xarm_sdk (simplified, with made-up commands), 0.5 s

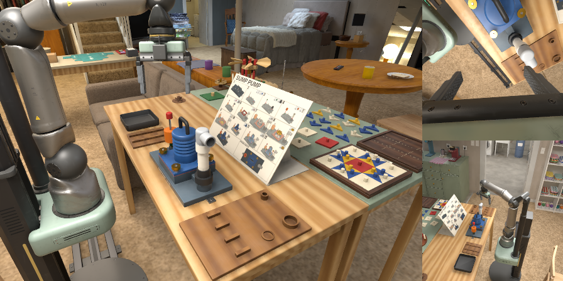R 329 -163 332, -8 -13 -99, 86 -51 0, 110. Base. Camera 105 -837 542, 42 78 -47, 88 -48 -1
arm.set_servo_cartesian([328.7, -163.4, 331.7, -180.0, 8.6, 59.2])
arm.set_gripper_position(850)
base.move(0.0, 0.0, 0.0)

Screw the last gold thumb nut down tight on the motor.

finish()
